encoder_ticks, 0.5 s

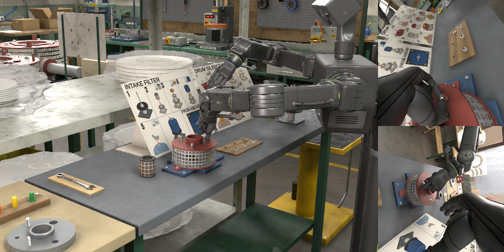R joints 95 59 -79 125 82 -57 -21, 491 -125 232, 53 -8 -84, 16 99 0, 72, tips 13 -3 104, 18 82 105, 4 81 105, -11 82 102, -23 82 89. L joints 95 41 -103 102 105 -43 -40, 509 59 86, 19 0 -98, 0 100 0, 2, tips 14 -30 90, 15 -52 91, 5 -38 53, -8 -35 48, -18 -35 43. Torso joints 643. Base. Camera 388 1690 614, 11 -95 -28, -99 -12 1
3133,2718,1150,3465,2983,1399,1805,72,13,-3,104,18,82,105,4,81,105,-11,82,102,-23,82,89,3125,2515,873,3212,3246,1560,1588,2,14,-30,90,15,-52,91,5,-38,53,-8,-35,48,-18,-35,43,643,0,0,2048

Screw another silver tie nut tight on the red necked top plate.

3133,2717,1150,3465,2983,1399,1805,72,13,-4,104,18,82,104,4,82,105,-10,81,102,-23,82,89,3125,2515,874,3210,3247,1560,1587,7,14,-25,90,15,-54,91,5,-37,55,-9,-35,47,-18,-34,43,643,0,0,2048
